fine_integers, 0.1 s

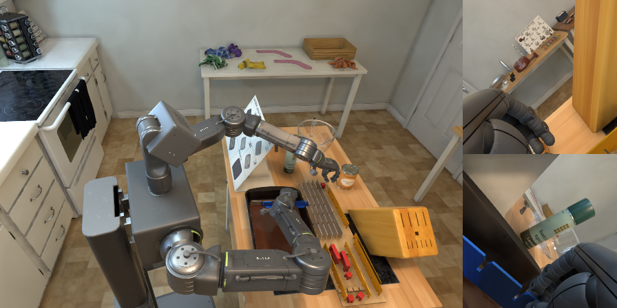R 546 82 979, 43 14 -89, 42 84 34, 0, tips 13 35 103, 20 44 105, 5 44 105, -8 34 52, -17 33 48. L 713 65 1076, 20 -5 -98, -95 22 -20, 6, tips 12 -30 104, 20 -48 105, 5 -49 105, -8 -34 56, -18 -33 50. Base. Camera 41 -575 1894, 27 72 -64, 94 -33 3
54630,8241,97851,7028,26338,3595,0,1283,3519,10347,1995,4402,10518,533,4449,10484,-824,3413,5236,-1743,3307,4768,71300,6541,107597,-18717,23512,-2458,584,1229,-3003,10427,1999,-4813,10505,508,-4882,10485,-828,-3419,5578,-1809,-3323,5000,0,0,0

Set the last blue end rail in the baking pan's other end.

54518,8243,98028,6985,26401,3589,0,1953,7143,7776,1445,2305,9311,371,2606,9185,-825,3413,5069,-1662,3260,4644,71289,6560,107616,-18716,23508,-2454,606,1233,-2983,10432,2001,-4829,10511,503,-4905,10497,-828,-3420,5589,-1794,-3324,5005,9,-10,3
